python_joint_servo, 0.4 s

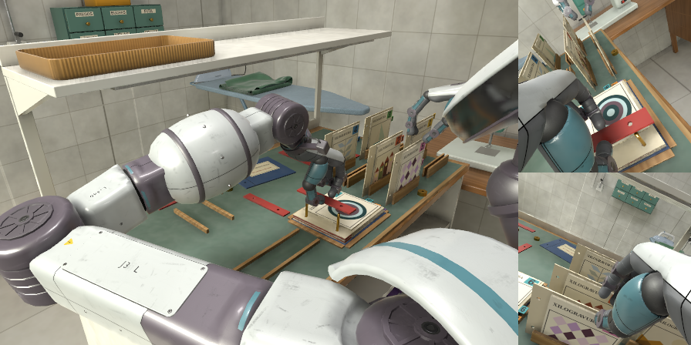R joints 141 92 -88 124 96 -52 18, 629 -370 183, 18 26 -95, 91 32 26, 21, tips 22 48 153, 30 90 154, 6 88 155. L joints 121 41 -75 122 88 -64 13, 597 -46 87, -4 -4 -100, -34 94 -2, 9, tips 24 -36 134, 27 -77 135, 9 -55 81. Torso joints 285. Base. Camera -23 404 519, 82 -37 -43, -42 -91 -2
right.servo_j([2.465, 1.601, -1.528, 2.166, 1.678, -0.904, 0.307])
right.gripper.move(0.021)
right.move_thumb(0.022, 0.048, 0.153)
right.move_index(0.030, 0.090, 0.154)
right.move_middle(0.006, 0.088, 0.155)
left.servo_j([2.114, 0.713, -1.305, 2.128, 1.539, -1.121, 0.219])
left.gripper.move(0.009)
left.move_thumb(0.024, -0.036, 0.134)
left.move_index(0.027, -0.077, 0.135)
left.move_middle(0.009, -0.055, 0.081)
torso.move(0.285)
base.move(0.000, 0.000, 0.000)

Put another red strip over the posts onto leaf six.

right.servo_j([2.458, 1.606, -1.533, 2.169, 1.673, -0.887, 0.305])
right.gripper.move(0.020)
right.move_middle(0.006, 0.088, 0.154)
left.servo_j([2.111, 0.717, -1.305, 2.132, 1.537, -1.120, 0.218])
left.gripper.move(0.000)
left.move_thumb(0.024, -0.040, 0.132)
left.move_index(0.027, -0.073, 0.134)
left.move_middle(0.009, -0.054, 0.081)
